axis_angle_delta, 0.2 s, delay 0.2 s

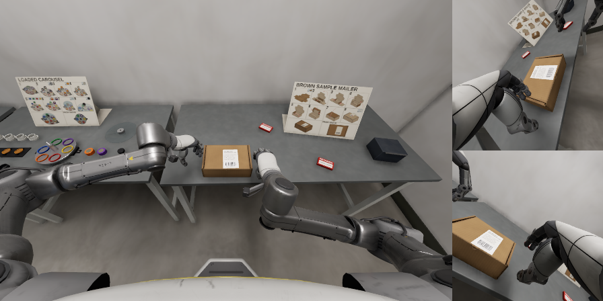R 500 -128 181, 43 0 -90, 90 -1 43, 57, tips 13 14 134, 25 87 136, 7 87 136, -12 88 132. L 548 146 169, 0 0 -100, -76 65 0, 56, tips 13 -15 134, 25 -87 136, 6 -87 136, -11 -88 131. Base. Head 0 50. Camera 132 1 722, 64 0 -77, 0 -100 0

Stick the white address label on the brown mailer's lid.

done
